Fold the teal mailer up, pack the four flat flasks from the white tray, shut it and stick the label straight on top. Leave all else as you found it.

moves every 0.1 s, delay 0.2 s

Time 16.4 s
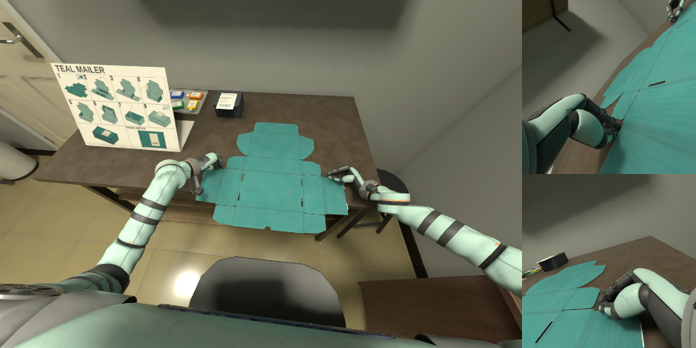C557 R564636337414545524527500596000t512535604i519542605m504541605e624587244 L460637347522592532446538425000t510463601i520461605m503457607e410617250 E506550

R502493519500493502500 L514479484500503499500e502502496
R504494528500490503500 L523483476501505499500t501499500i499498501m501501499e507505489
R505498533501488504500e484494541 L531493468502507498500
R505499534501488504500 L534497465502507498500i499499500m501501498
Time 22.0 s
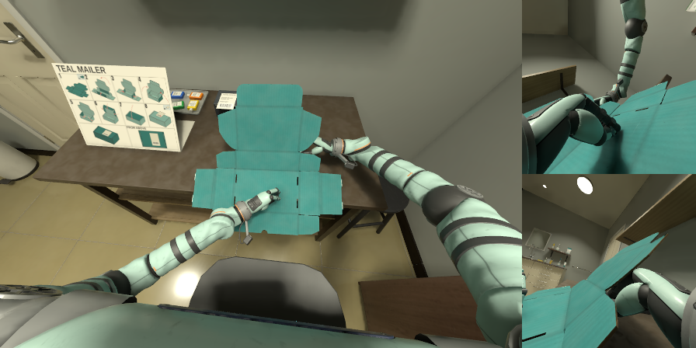C557 R533619348421559482440433543000t511542602i517536603m503541605e599584284 L514636314564563544447578466000t510461602i518461604m503455606e414619247 E506550

R495503473523497486500t505520488i499487492m501491495
R495508473520498487500t506524486i499484491m500489494 Lt503498500i499503499
R496513475515499490500t507528481i498481488m501488492
R498512482510500494500t507527482i498482489
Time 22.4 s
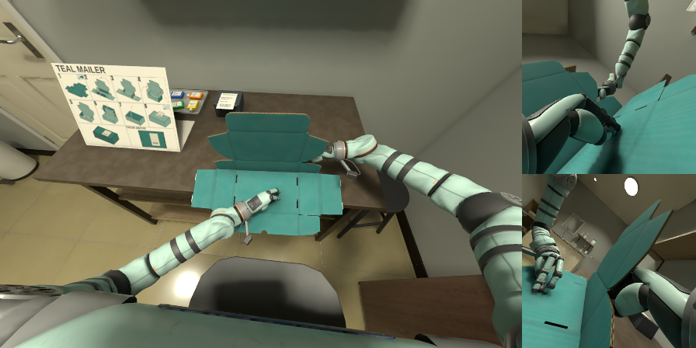C557 R531620337438578504423438511000t510541602i517536603m503542605e612579275 L514637314564563544447578465000t510460602i519461605m503455606e414619247 E506550

R499506491t506525484i498484490m500489493 Li498505498
R506498501498500500500t505516491i499490494m501492496
R516493511495500500500t505517491i499490494 Li499505498
R526492514494500501500t507526482i498483489m501488493
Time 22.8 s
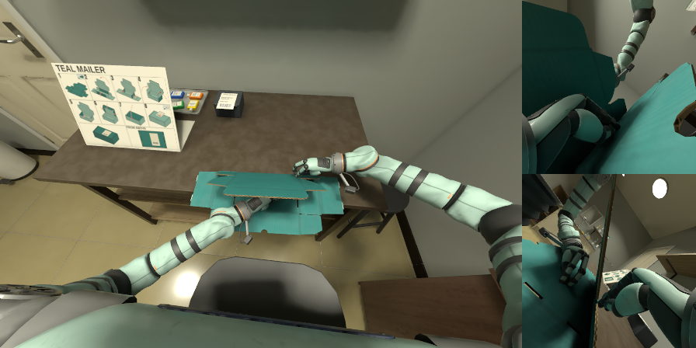C557 R531624331444582513418443504000t511542602i517535603m504542605e615579272 L514637315564564543447577465000t510458602i518460605m503455607e414619247 E506550

R534496511493500501500t506521488i499487492m502490495
R539498507492500501500t504512493i500492496m502493496
R541497503492500503500t501504497i501499500m500495498
R542497501491500504500t500497501i503504503m499498500
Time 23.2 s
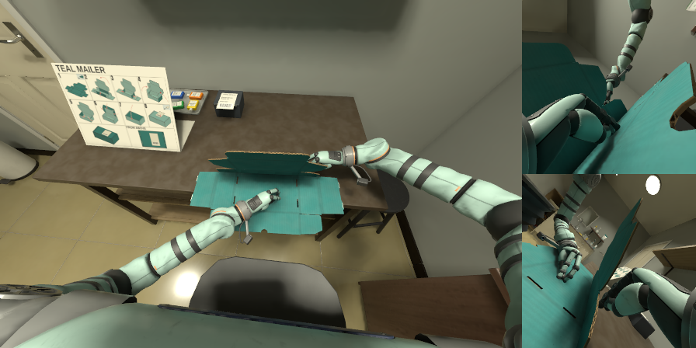C557 R541622335443582507419443508000t511544601i517534602m504542605e616576272 L514637315564564543447577465000t510458602i518460605m503455607e414619247 E506550

R542497499490500504500t499495501i503505502m500499500
R532496499492500504500i502503501m500499500
R515498499496500502500t498497500
R502499500i502503501
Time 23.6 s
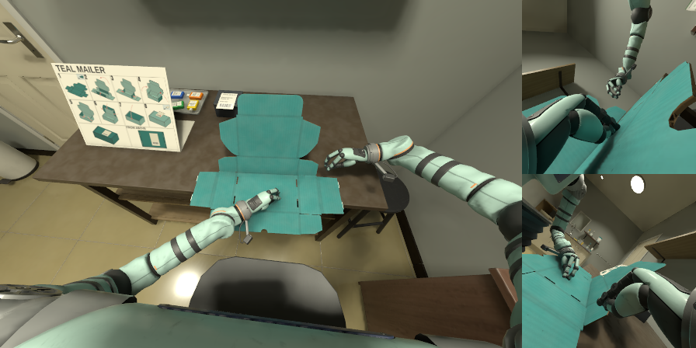C557 R561621336438578495422440517000t511542601i519537604m503541605e618574271 L514637315564564543447577465000t510458602i518460605m503455607e414619247 E506550

R499499500
Rt497497500i502503501
Ri502503501
hold
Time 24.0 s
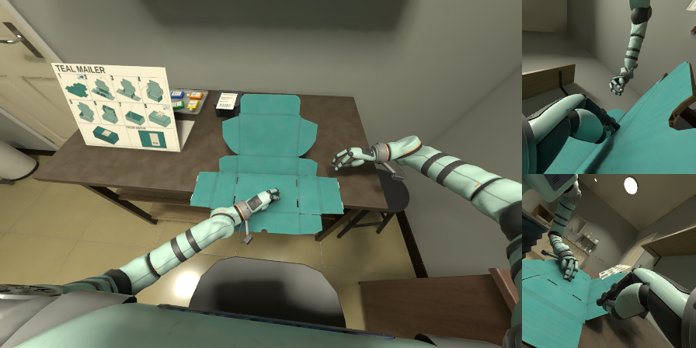C557 R563621335437578493423439519000t511541600i520537604m503541605e618574271 L514637315564564543447577464000t510458602i518460605m503455607e414619247 E506550

R500500501
Ri502504501
Rt496497500i503504501
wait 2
R501495482t496495501i503506502m500503501 L502497501498503505500t503504501i499502499m501504498
R502491464t495485502i504514504m500512502 L502490502496506510500t502517503i500488502m500491500
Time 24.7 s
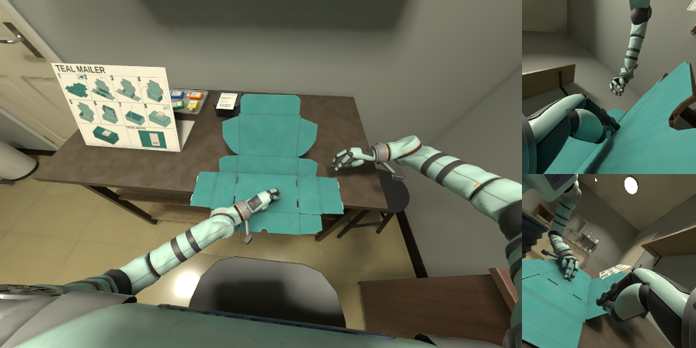C557 R563621336437578493423439519000t511540600i520536603m503540605e618574272 L514637315564564543447577464000t510458602i518460605m503455607e414619247 E506550

R500490457500501500500t495474502i505526505m500520502 L500487503496507512500t502529503i500472502m499478500e511504500
R496491456501503501500t496473501i503526504m499522501 L496488503496506512500t503531502i500468501m500476499e507501507
R489494458502505501500t500482500i499520501m501514499 L493493504496506512500t502528500i499479499m501485499e500496517
R482498462502507502500t502492501i497511499m501509499 L492497506495506512500t501525499i500488498m501489499
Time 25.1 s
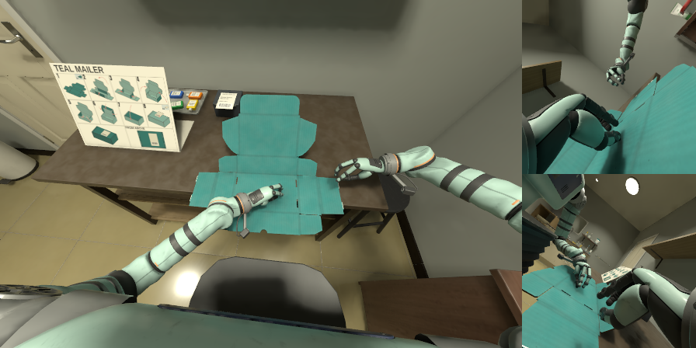C557 R563618318437578495423439520026t507519602i525557609m502558607e628568255 L513633315556576533432565466027t513477604i518439607m502438607e417620247 E506550

R476502467503510502500t503497501i498507498m501505499 L491499508495507512500t500523498i500495499
R471506470504513502500t502499501i498506498 L491500508496507512500t499521498
R468507471505514503500t502500501i498504498 L492501508496507512500t497520498
R467507471506514503500i498500498 L492501507496507513500t496516498
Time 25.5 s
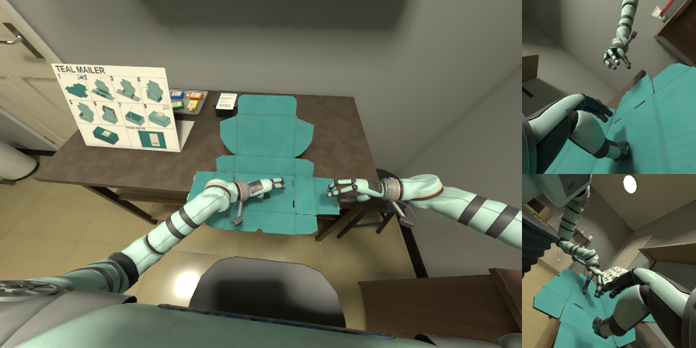C557 R553619304436576509428436528044t509511603i521568608m503567605e633568241 L510632319544587522418549470052t517492604i518427606m503427606e414616260 E506550

R467507472506515503500t502500501i498498499 L491501507496506513500t496515499
R466508472505515503500 L491500508496506512500t496511499
R466508472505514502500 L492500508495507511500t496506499
R467507472505514502500 L493499507495507511500t497498500
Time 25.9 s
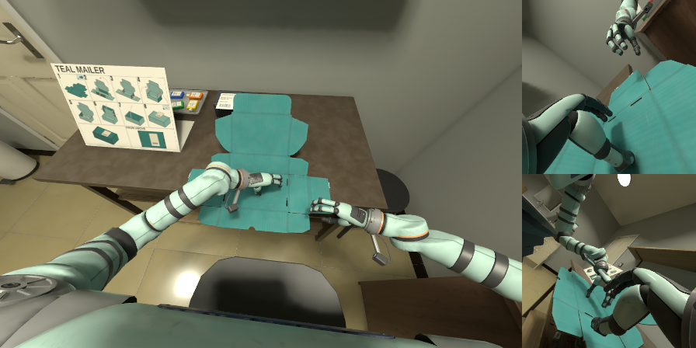C557 R538623292437571530439430538045t511511604i519568606m503568605e630582225 L507633322528595513408530476066t514506603i518427606m503427606e412609273 E506550

R468509474506514503500 L493499506496506512500t500489502
R468512477506513503500t501500501i499500499 L493500506496506512500t501488502
R470516484505511502500 L494503506496506510500
R472520490504509502500 L495506505497505508500e507493512
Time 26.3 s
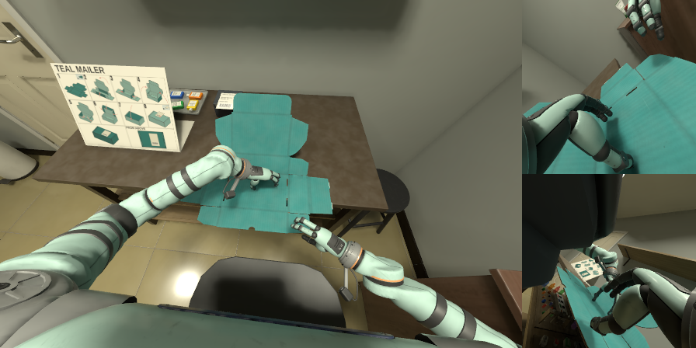C557 R526627282441566547449425543045t512511604i519567606m503568605e618596207 L504633324513599505402514483062t512501604i518427606m503427606e413603282 E506550

R476525500503505503500 L497509503499503505500e506500503
R480527507502501503500 L499510501
R489517505 L499509500t500499500
R497505502
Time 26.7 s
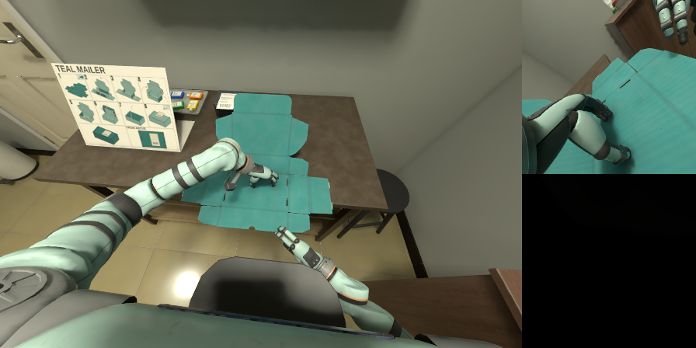C557 R515637281445561557457421543045t512511605i518567605m503568605e596609193 L502636327504600501401504489056t513495605i518427606m503427606e416600288 E506550

R500500501500500500500 Lt500498500
hold
hold
Lt500497501
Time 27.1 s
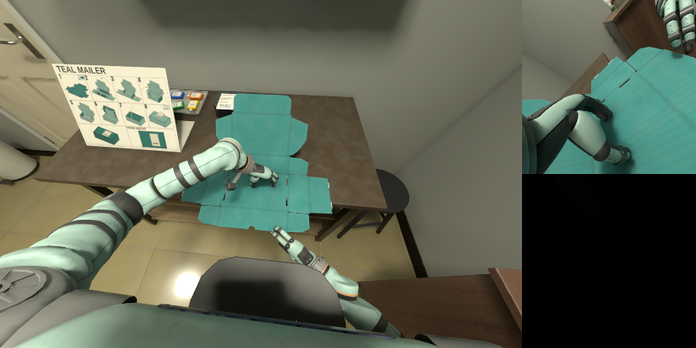C557 R513640282444560557458420543045t512511605i518567605m503568605e591612194 L502636327502600501401502489057t513496604i518427606m504427605e416599289 E506550

hold
R500498501
Lt499497501
hold
Lm500500499
Lt499496500
Lt500496500i500501500m500501500
R496499506 Lt500492500i500504500m500503500
